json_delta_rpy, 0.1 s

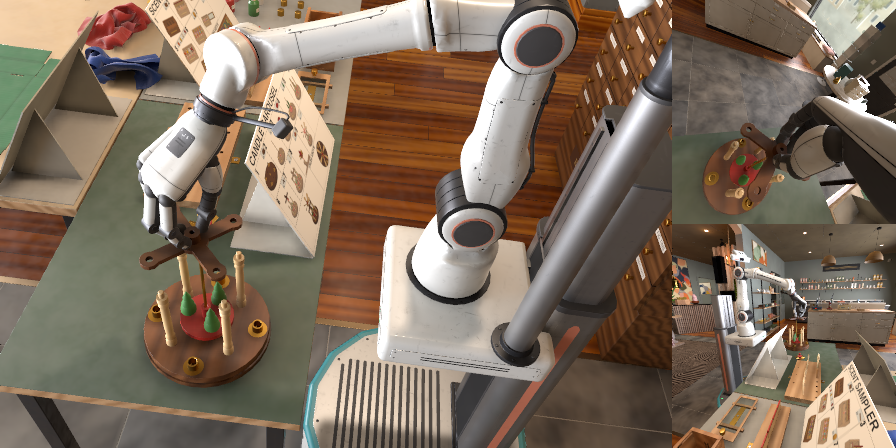R 525 133 307, -3 -1 -100, 64 77 -3, 15, tips 20 51 177, 31 91 177, 5 83 173, -14 57 93, -31 56 85. Base. Camera 286 770 1059, 1 -68 -74, -99 -10 9

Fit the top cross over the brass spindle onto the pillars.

{"arm": {"position": {"x": -1.1, "y": 0.2, "z": -4.2}, "grip": 0.00}}
